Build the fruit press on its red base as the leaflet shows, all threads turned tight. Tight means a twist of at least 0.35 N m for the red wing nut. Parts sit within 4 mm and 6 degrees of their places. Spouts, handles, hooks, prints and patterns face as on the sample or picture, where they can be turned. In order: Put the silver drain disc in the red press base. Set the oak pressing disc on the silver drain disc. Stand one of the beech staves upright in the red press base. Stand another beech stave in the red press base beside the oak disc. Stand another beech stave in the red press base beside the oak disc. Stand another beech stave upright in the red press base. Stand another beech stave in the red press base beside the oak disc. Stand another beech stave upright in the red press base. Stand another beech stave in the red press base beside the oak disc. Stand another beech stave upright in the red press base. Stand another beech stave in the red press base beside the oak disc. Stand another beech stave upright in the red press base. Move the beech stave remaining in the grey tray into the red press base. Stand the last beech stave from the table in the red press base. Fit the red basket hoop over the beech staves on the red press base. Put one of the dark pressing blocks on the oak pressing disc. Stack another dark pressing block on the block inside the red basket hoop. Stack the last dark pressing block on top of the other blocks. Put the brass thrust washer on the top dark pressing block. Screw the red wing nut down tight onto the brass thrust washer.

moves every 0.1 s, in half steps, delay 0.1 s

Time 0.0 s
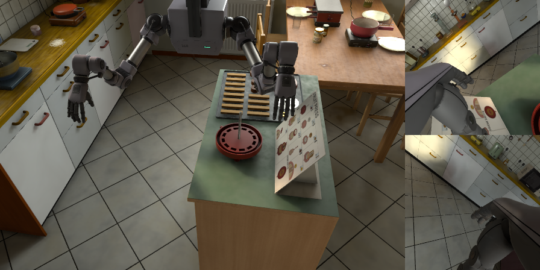C542 R365728546500600500483500401096t515488623i526605624m505606625r484606622l460602603e389734625 L575700509500600500517500598096t515512623i526395624m505394625r484394622l460398603e574717579

hold
R500496500 L500496500
R500488500e500488500 L500488500e500488500
R500476500e500474500 L500476500e501476502
R500464500e501462502 L500464500e501464502
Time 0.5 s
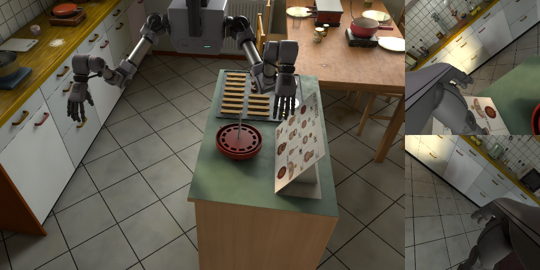C542 R365726546500600500483500401096t515488623i526605624m505606625r484606622l460602603e389734625 L574698509500600500517500598096t515512623i526395624m505394625r484394622l460398603e574716579

R500456500e499456498 L500456500e499456498
R500444500e498452494 L500446500e497448495
R500448500e500454496 L500448500e497450495
R500456500e501458497 L500454500e499456498
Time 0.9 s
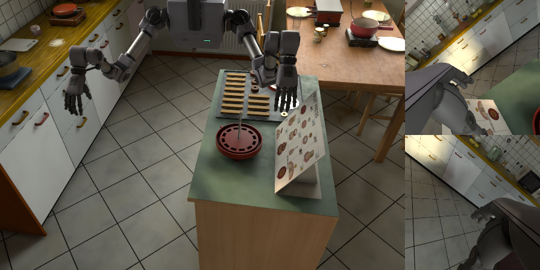C542 R365716546500600500483500401096t515488623i526605624m505606625r484606622l460602603e389725625 L574688509500600500517500598096t515512623i526395624m505394625r484394622l460398603e574707579

R500464500e501462502 L500462500e500462500
R500462500e500460500 L500462500e500462500
R500462500e500460500 L500462500e501462502
R500460500e500460500 L500460500e500460500
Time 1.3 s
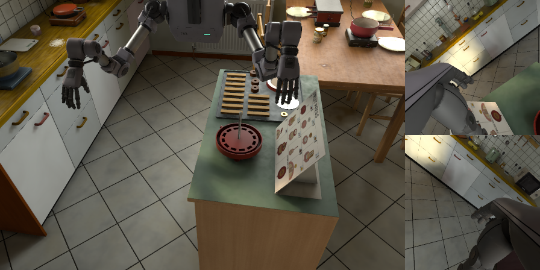C542 R365708546500600500483500401096t515488623i526605624m505606625r484606622l460602603e389716625 L574679509500600500517500598096t515512623i526395624m505394625r484394622l460398603e574698578

R500462500e500460500 L500462500e501462502
R500460500e500460500 L500460500e501460502
R500460500e500460500 L500462500e501460502
R500458500e500458500 L500458500e500458500
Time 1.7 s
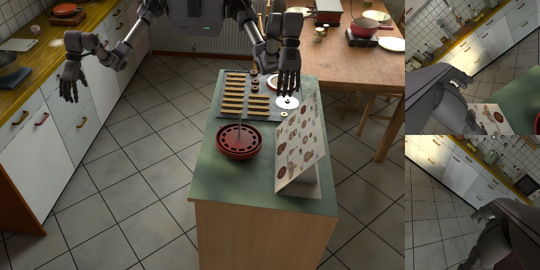C542 R365699546500600500483500401096t515488623i526605624m505606625r484606622l460602603e389707625 L574671509500600500517500598096t515512623i526395624m505394625r484394622l460398603e574689578

R500460500e500458500 L500458500e500458500
R500458500e500458500 L500458500e500458500
R500460500e500460500 L500460500e500460500
R500462500e501460502 L500462500e501462502
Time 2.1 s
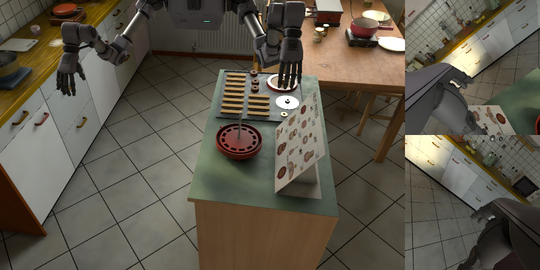C542 R365690546500600500483500401096t515488623i526605624m505606625r484606622l460602603e389698625 L575662509500600500517500598096t515512623i526395624m505394625r484394622l460398603e574680578

R500472500e502464506 L500470500e503468505
R500486500e502478506 L500486500e503482505
R500496500
hold
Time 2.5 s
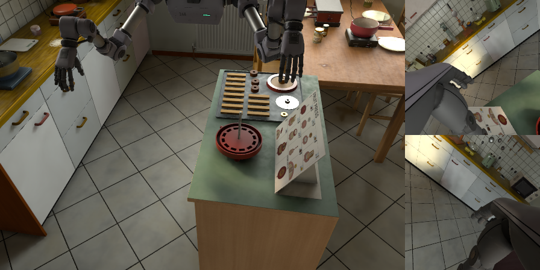C542 R365686546500600500483500401096t515488623i526605624m505606625r484606622l460602603e389691626 L574657509500600500517500598096t515512623i526395624m505394625r484394622l460398603e574674579

hold
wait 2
Lm500501500
Lm500515500r501508501l500501501
Lm500547485r503538496l504520506
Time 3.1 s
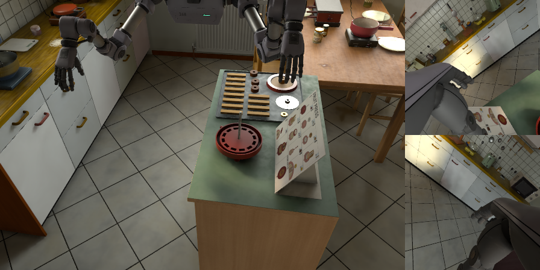C542 R365685546500600500483500401096t515488623i526605624m505606625r484606622l460602603e389691625 L575657509500600500517500598096t515512623i526395624m505394625r484394622l460398603e574674579

Li500501500m500556465r505563470l511551498
Lm500543453r504555450l512562471
Lm500519463r502529453l508542452
Lr500505472l503516461
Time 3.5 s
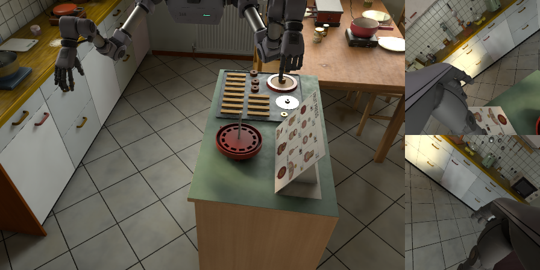C542 R365685546500600500483500401096t515488623i526605624m505606625r484606622l460602603e389691625 L574657509500600500517500598072t515512623i526396625m505454586r489459585l473458591e574674579

hold
Lr500499495l500500495
Ll500499497 B499497503
B497489511
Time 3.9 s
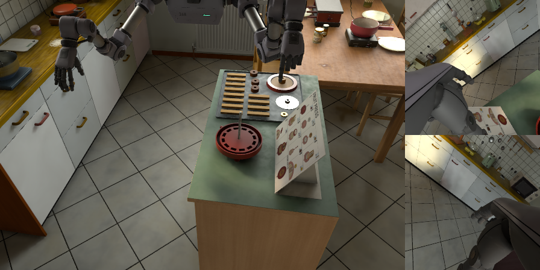C542 R365685546500600500483500401096t515488623i526605624m505606625r484606622l460602603e389691625 L575657509500600500517500598071t515512623i526396624m505457575r489460567l473463562e574674579

B494477523
B491464536
B489453547
B488444555
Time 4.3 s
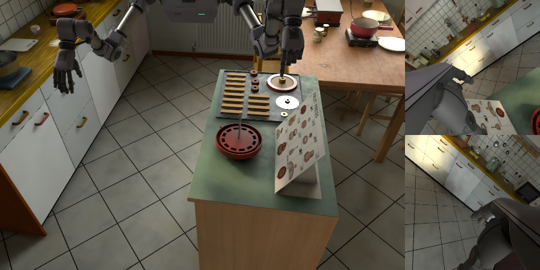C542 R366685540500600500491500400096t515488623i526605624m505606625r484606622l460602603e384691623 L577657521500600500510500600071t515512623i526396624m505457575r489460566l473462560e572674588

B487440560
B487436564
B487437563
B487440560
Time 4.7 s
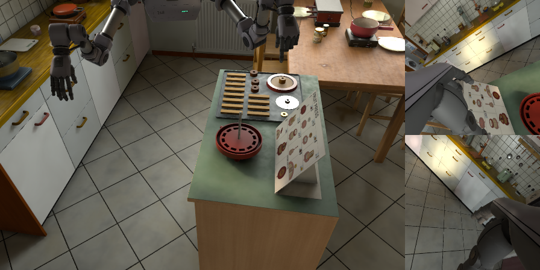C542 R366685528500600500509500400096t515488623i526605624m505606625r484606622l460602603e370691613 L578657547500600500492500600071t515512623i526396624m505457575r489460566l473462560e561674611

B488444556
B490453547
B492463538
B494475526
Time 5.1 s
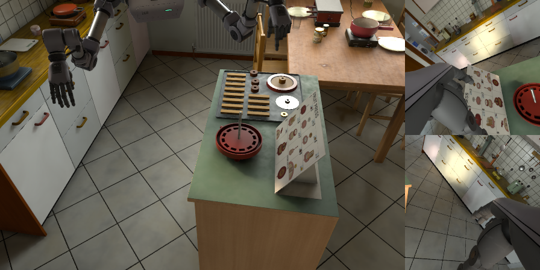C542 R369685518500600500524500403096t515488623i526605624m505606625r484606622l460602603e359691601 L575657569500600500476500597071t515512623i526396624m505457575r489460566l473462560e548674631

B497487513
hold
hold
hold
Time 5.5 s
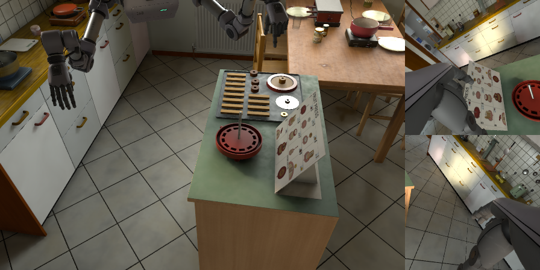C542 R370685515500600500528500404096t515488623i526605624m505606625r484606622l460602603e356691597 L574657574500600500473500596071t515512623i526396624m505457575r489460566l473462560e543674637

hold
hold
L509524511500496502500t500498500i499506501
L523550523499490506500t500495501i499510501
L535576536499484510500t500492501i499512501
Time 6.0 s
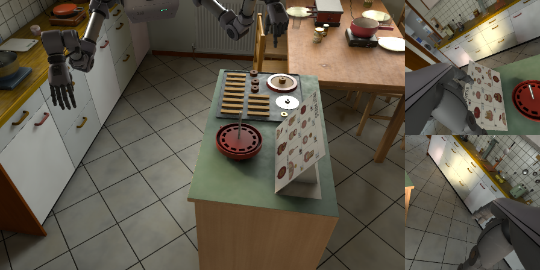C542 R370685515500600500528500404096t515488623i526605624m505606625r484606622l460602603e356691598 L575659574500600500472500596070t515512623i526397625m505457575r489460566l473462560e544675638

L543592541497480512500t500490501i499511500
L546602545495480513500t500489500i499510500
L548608549495480513500t500489500i499511500
L546604549495480513500t500489500i499511500
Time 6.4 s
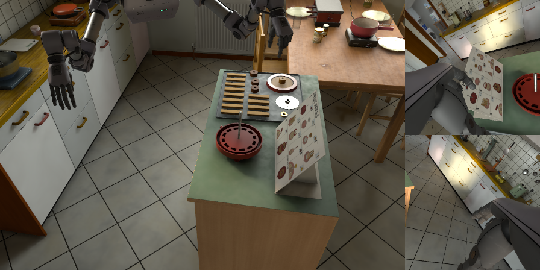C542 R370685515500600500528500404096t515488623i526605624m505606625r484606622l460602603e356691598 L583678583491600498459498591051t515501624i524412626m505457575r489460566l473462560e553685660

L546608549495478513500t500489500i500506500
L544606547493478513500t500488500i500505500
L544606547493478513500t500497500i500504500m500500499l500500499
L544604549493480511500t501485498i499519496m500500497r500500498l500500498
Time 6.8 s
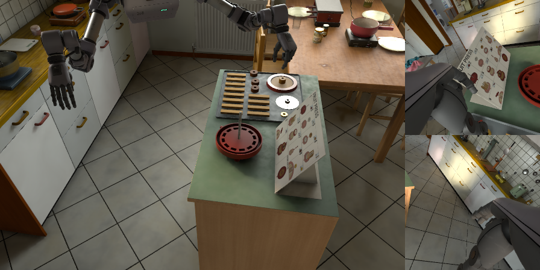C542 R370685515500600500528500404096t515488623i526605624m505606625r484606622l460602603e356691598 L592700593483598493446496584033t515487624i523421626m505457575r489460566l473462560e560685687

L544606549493480511500t500502500i500502500m500500499r500501500l500500499
L544608549493478511500t499500500m500500501
L544608547493478511500t499503501r500500501l500500501
L542610549491478511500m500500501
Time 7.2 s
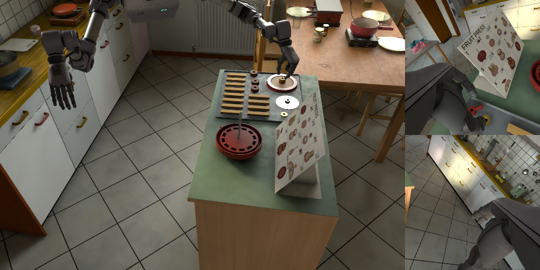C542 R370685515500600500528500404096t515488623i526605624m505606625r484606622l460602603e356691598 L601723603476596486434495575025t515483624i523428625m505457573r489460566l473462559e562682703

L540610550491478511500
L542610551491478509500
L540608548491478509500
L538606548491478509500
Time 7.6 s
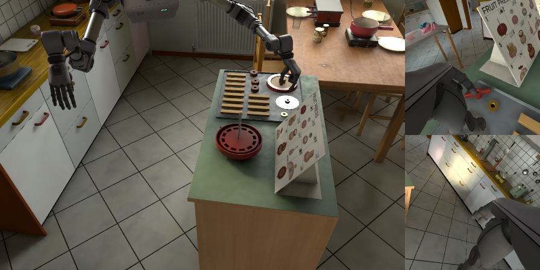C542 R370685515500600500528500404096t515488623i526605624m505606625r484606622l460602603e356691598 L610746613471592475424493564026t515482625i523425626m505457574r489460566l473462559e558688707

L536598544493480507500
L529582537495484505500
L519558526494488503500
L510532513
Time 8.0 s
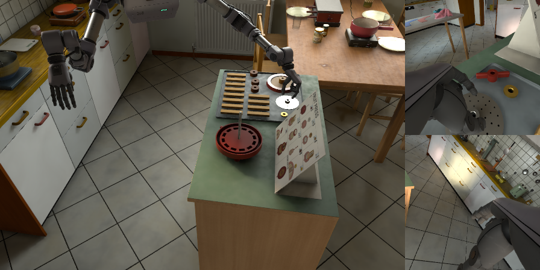C542 R370685515500600500528500404096t515488623i526605624m505606625r484606622l460602603e356691598 L617766622469589466416491553026t515482625i523425626m505457574r489460566l473462559e553695703

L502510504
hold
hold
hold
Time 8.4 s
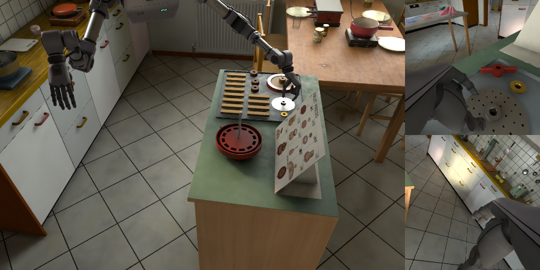C542 R370685515500600500528500404096t515488623i526605624m505606625r484606622l460602603e356691598 L618770624470588464414492551026t515482625i523425626m505457574r489460566l473462559e552696701

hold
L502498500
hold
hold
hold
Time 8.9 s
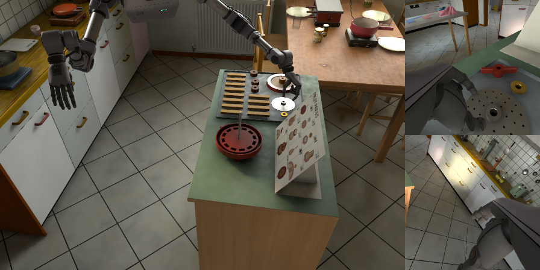C542 R370685515500600500528500404096t515488623i526605624m505606625r484606622l460602603e356691598 L619770624470588464414492551026t515482625i523425626m505457574r489460566l473462559e552696701

L487490492
L474482483
L468496482500500502500
L472516483
